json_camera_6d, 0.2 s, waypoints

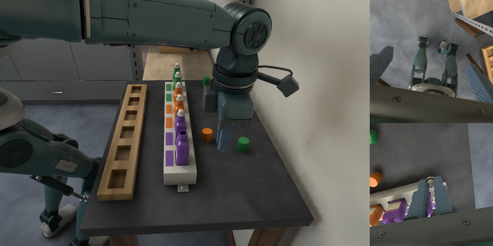R 75 36 439, -2 80 60, 1 60 -80, 11. L -420 -631 784, -3 80 60, 83 36 -44, 110. Base. Camera 420, 3 -80 -60
{"right": {"position": [0.075, 0.036, 0.439], "rotation": [1.000, 0.011, 0.022, 0.011, 0.602, -0.798], "gripper": 0.011}, "left": {"position": [-0.420, -0.631, 0.784], "rotation": [0.562, -0.488, 0.668, 0.827, 0.357, -0.435], "gripper": 0.110}, "base": [0.000, 0.000, 0.000]}

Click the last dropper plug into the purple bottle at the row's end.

{"right": {"position": [0.038, 0.002, 0.438], "rotation": [1.000, 0.016, 0.026, 0.011, 0.605, -0.796], "gripper": 0.007}, "left": {"position": [-0.420, -0.631, 0.784], "rotation": [0.562, -0.489, 0.667, 0.827, 0.356, -0.436], "gripper": 0.110}, "base": [0.000, 0.000, 0.000]}
